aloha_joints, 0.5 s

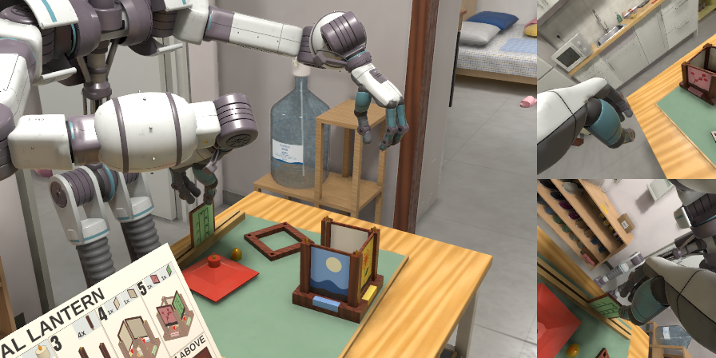R joints 84 47 -81 105 122 -103 -133, 488 -151 144, -11 33 -94, -99 -15 6, 18, tips 21 39 153, 34 77 155, 9 77 155. L joints 77 45 -60 105 49 -85 51, 741 181 231, -1 0 -100, -100 0 1, 26, tips 21 -35 153, 33 -81 155, 9 -81 154. Torso joints 559. Base. Camera 1347 -1025 734, -55 72 -41, 80 60 -1
[1.351, 0.784, -1.052, 1.840, 0.862, -1.481, 0.898, 0.22, 0.021, -0.035, 0.153, 0.033, -0.081, 0.155, 0.009, -0.081, 0.154, 1.460, 0.819, -1.419, 1.830, 2.127, -1.800, -2.318, 0.15, 0.021, 0.039, 0.153, 0.034, 0.077, 0.155, 0.009, 0.077, 0.155, 0.559, 0.000, 0.000, 0.000]

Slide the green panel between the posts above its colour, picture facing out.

[1.352, 0.785, -1.052, 1.840, 0.862, -1.482, 0.898, 0.22, 0.021, -0.034, 0.153, 0.033, -0.081, 0.155, 0.009, -0.081, 0.154, 1.420, 0.808, -1.428, 1.815, 2.082, -1.784, -2.348, 0.15, 0.021, 0.039, 0.153, 0.034, 0.077, 0.155, 0.009, 0.077, 0.155, 0.559, 0.000, 0.000, 0.000]
